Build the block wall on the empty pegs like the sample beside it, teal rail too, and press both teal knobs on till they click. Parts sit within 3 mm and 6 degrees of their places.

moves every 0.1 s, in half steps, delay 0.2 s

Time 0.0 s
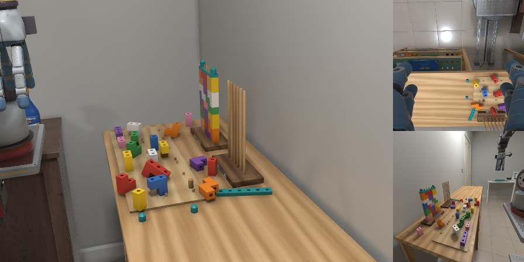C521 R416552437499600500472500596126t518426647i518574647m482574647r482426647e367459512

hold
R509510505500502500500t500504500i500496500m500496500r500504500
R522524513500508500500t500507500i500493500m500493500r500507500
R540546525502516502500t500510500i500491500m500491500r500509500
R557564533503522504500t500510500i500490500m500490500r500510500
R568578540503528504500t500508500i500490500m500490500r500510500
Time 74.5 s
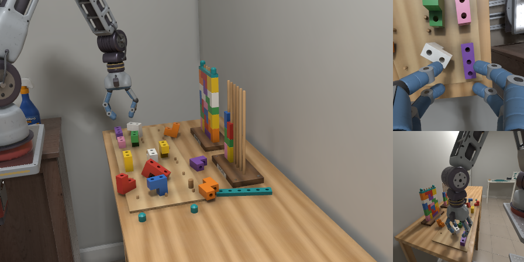C521 R427618606505599488403502478042t518471647i518529647m482529647r482471647e394477571

R491502509500498502500
hold
hold
hold
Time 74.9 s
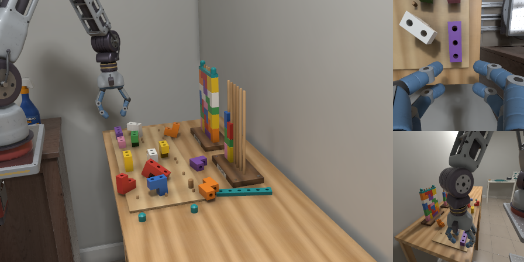C521 R422619611503599488404500472042t518471647i518529647m482529647r482471647e393478573

R504514499t500501500m500499500r500501500
R508530499t500506498i500492498m500492498r500508498
R507550495t500502500i500499500m500498500r500502500
R505556493t500503499i500496499m500495499r500505499
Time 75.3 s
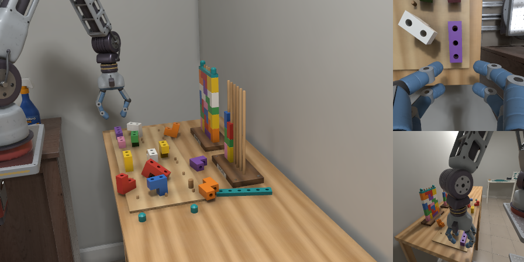C521 R423622611503599488404500472035t518474646i518525646m482525646r482475646e394479575

R503548494t500509498i500488497m500488497r500512497
R501530496t500500501i500501501m500501501r500499501
hold
Rm500507502r500493502
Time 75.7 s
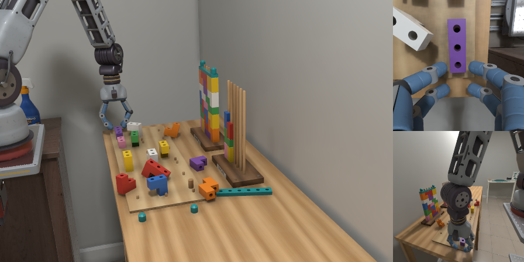C521 R424630609503599488404500473024t518479645i518519645m482519645r482481645e398484580

Rt500498500
Ri500501500
hold
Rt500511500i500490500
hold
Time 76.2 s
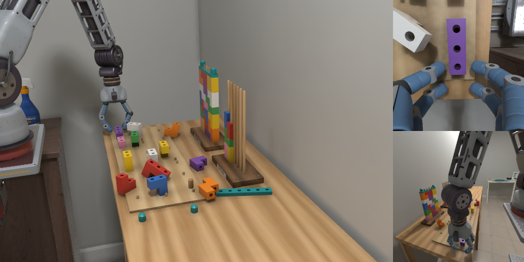C521 R424631609503599489404500472035t518475647i518526647m482525647r482474647e398484580

Ri500490500
Rt500504500
Rt500506499i500491499
Rt500509498i500488497
Rt500510497i500485495
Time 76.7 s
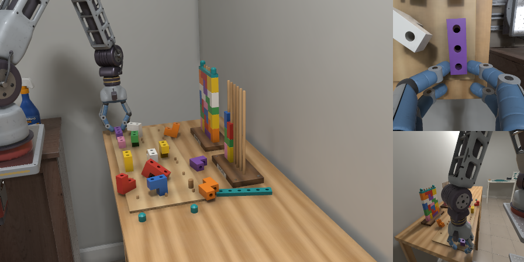C521 R424631609503599488404500472018t518484648i518518648m482525647r482474647e398484580

R500502500t500512496i500484494
Rt500513494
Rt500514493
hold
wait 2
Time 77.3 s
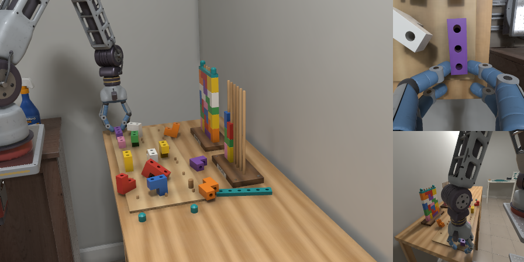C521 R424631609503599488404500472018t518485646i518518648m482525647r482474647e398484580

R500478498
R503452496
R519426479500508500500
R541416462502516498500
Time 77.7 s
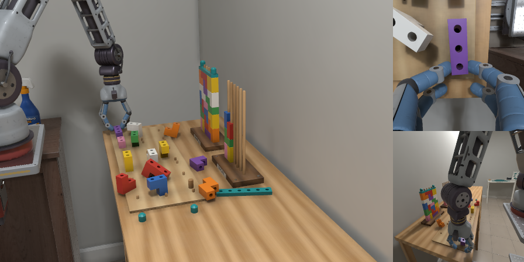C521 R424626609503599488404500472018t518485646i518519648m482525647r482474647e397482577

R559418444504532497500
R568428437503544496500
R576442430503556496500
R579448425505562495500
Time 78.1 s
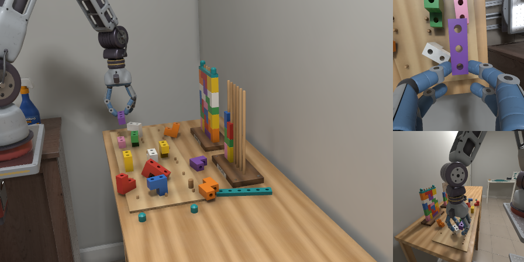C521 R436609598503599490400502496018t518485646i518519648m482525647r482474647e396473562

R581452423506566497500
R579454425506568497500
R577456425505570495500
R577458425505572495500
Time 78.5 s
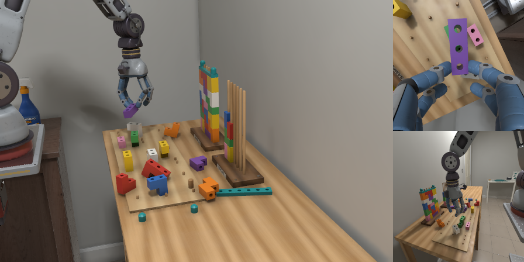C521 R450601585501600493407503536018t518485646i518519648m482525647r482474647e398469549

R576458430506574497500
R574460432506574499500
R572460432504572499500
R570460432504572499500
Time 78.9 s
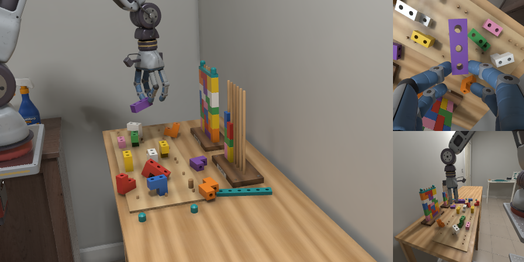C521 R467591569500600498441502581018t518486646i518519648m482525647r482474647e400468541

R570460432504572501500
R570460432504572501500
R570462434504572501500
R570460432504572501500
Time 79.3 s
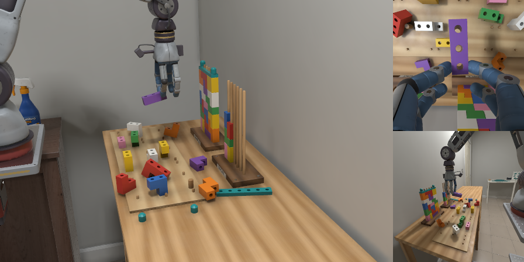C521 R481584556499600501488499599018t518486646i518519648m482525647r482474647e405469534

R572460432504572503500
R574460430505572505500
R576458430505574505500
R575458428503572506500
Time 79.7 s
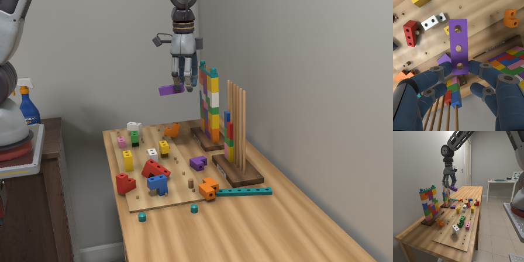C521 R494576544498600505531496595018t518486646i518519648m482525647r482474647e411471528

R577456425503570506500
R579456423503568506500
R581456423503566506500
R581460425503562508500
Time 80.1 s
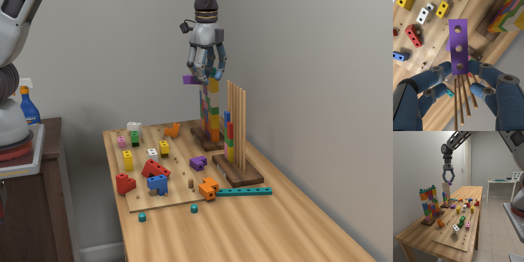C521 R511566527497600509577497564018t518486646i518519648m482525647r482474647e421477522

R581474423503556508500
R577490425503548506500
R554518449501532504500
R527536476500516500500
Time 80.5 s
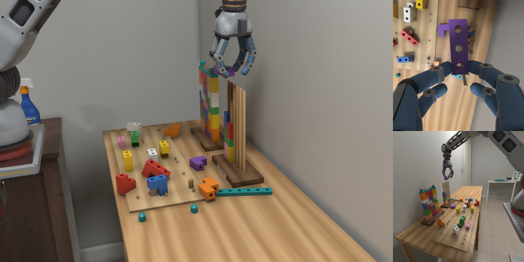C521 R525562514496599512594500535018t518486646i518519648m482525647r482474647e434488515

R505530495
hold
R500500500500500500500
R500500502
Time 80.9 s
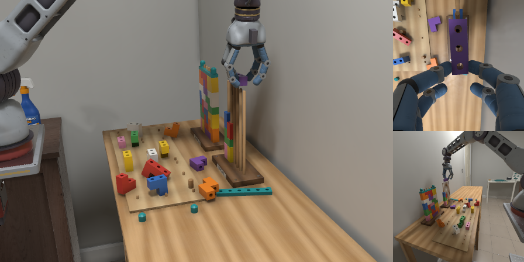C521 R529567511497599512596500528018t518486646i518519648m482526647r482474647e438491513

hold
R498500502502500498500
R498500500503502494500
R496502501505504489500
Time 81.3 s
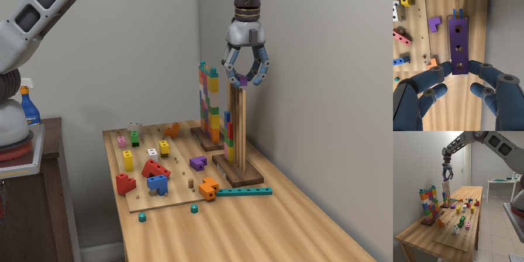C521 R529567511497599512596500528018t518486646i518519648m482526647r482474647e437491513

R496504499504504487500
R496504499505502489500
R498504500
R500506500
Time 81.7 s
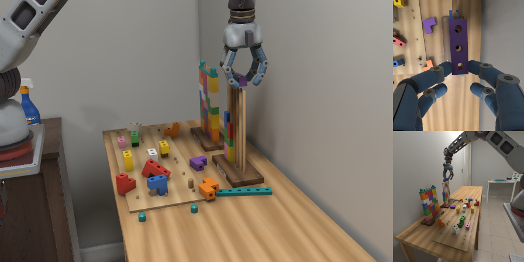C521 R528568511505599516596491525018t518486646i518519648m482526647r482474647e433487512

R500506500
R500510500
R500514500
R500514500
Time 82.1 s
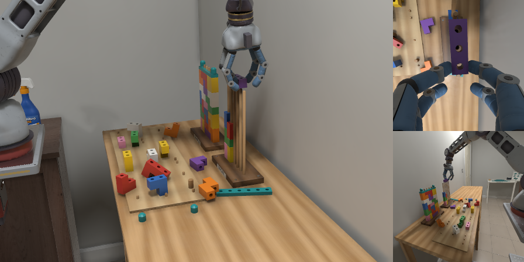C521 R528569511505599516596491526018t518486646i518519648m482526647r482474647e433487512

R500508500
hold
hold
hold
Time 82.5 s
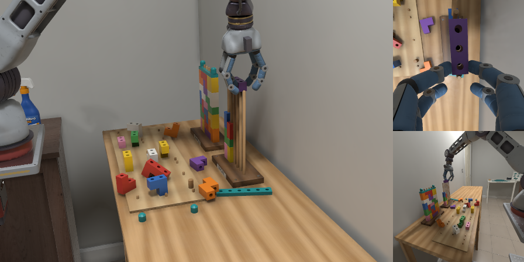C521 R528571511505599516596491526018t518486646i518519648m482526647r482474647e433488512

R500532500
R500564500
R502586500
R500582500
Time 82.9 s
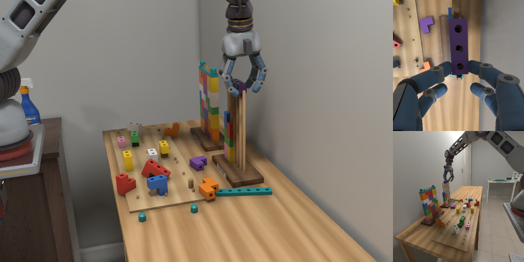C521 R528577511505599516596491526018t518486646i518519648m482526647r482474647e435489512

R500572500500500498500
R500558500
R502540500
R502526500
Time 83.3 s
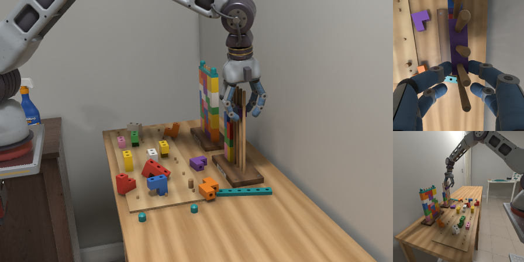C521 R528592511506599516596490526018t518486646i518519648m482526647r482474647e438492512

R500512500
R500506500
hold
hold
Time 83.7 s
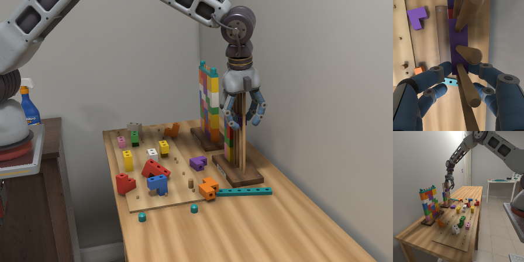C521 R528595511506599516596490526018t518486646i518519648m482526647r482474647e439493511

Rt500487500i500506500
Rt500485499i500509500
Rt500486498i500511500
Rt500495500i500505500
Rt500502501i500499499
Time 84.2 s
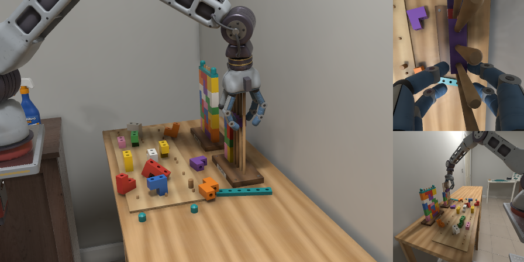C521 R528595511506599516596490526038t518472645i518526648m482526647r482474647e439493512

Rt500505502i500496499
Ri500497499
hold
hold
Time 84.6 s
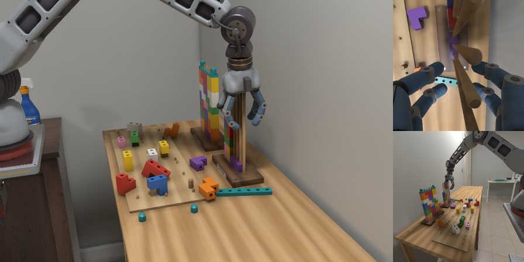C521 R528595511506599516596490526035t518474646i518525647m482526647r482474647e439493512

hold
R500476500t500496501i500504500m500503500r500497500
R500450500t500495501
R500416500t500496500m500503500
R500396500
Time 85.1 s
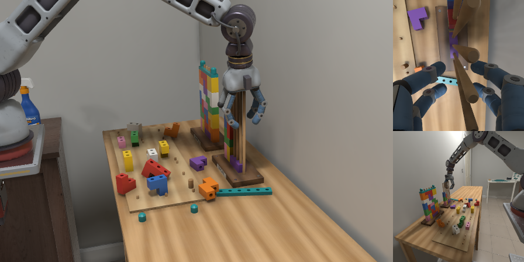C521 R528590511506599516596490526039t518472647i518527647m482527647r482472647e438492512

R494382501
R484386498500498500500
R455408494496484501500
R428438489492466499500
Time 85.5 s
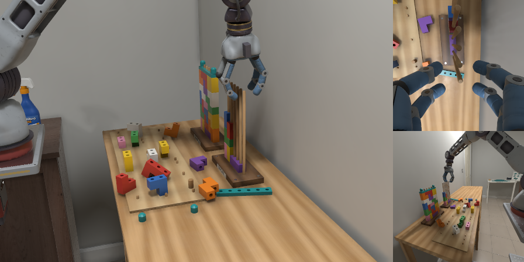C521 R526566511506599516596490527042t518471647i518529647m482529647r482471647e431486512

R410488490490448499500
R408534490488436500500
R412562489486430502500
R420566490488428502500
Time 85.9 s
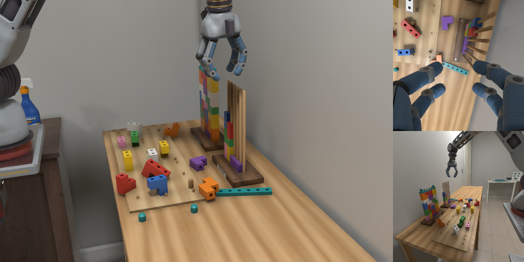C521 R508566508502600510579493560042t518471647i518529647m482529647r482471647e419476514

R426566491488428504500
R430566491489428506500
R432564493489428506500
R434564490491428507500
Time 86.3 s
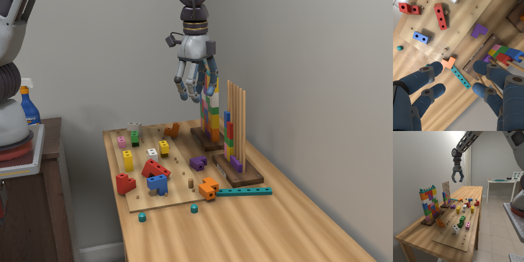C521 R495577507498600502546499589042t518471647i518529647m482529647r482471647e413472515

R432560493491428509500
R432562491493428511500
R430564493494428513500
R430566491494428515500
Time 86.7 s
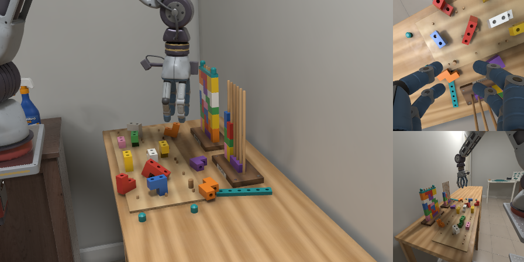C521 R480591504492599493491506599042t518471647i518529647m482529647r482471647e410471516

R426568491494430515500
R424570490496430517500
R420574490498432516500
R420574490498438516500
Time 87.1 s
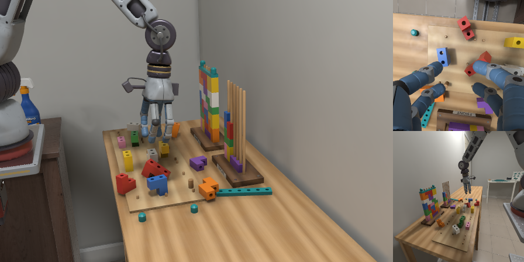C521 R465605502487598485445505583042t518471647i518529647m482529647r482471647e411471517

R432562491498452512500
R451544494499468510500
R473524497
R490508499500496502500
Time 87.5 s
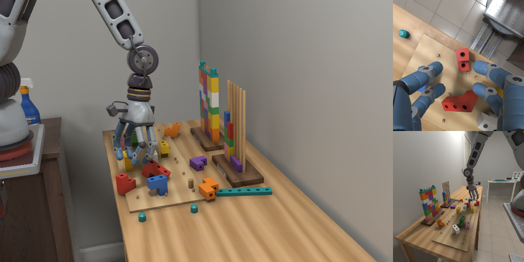C521 R452616500484597480422500562042t518471647i518529647m482529647r482471647e415473517

hold
hold
R502500500
hold
R502500498
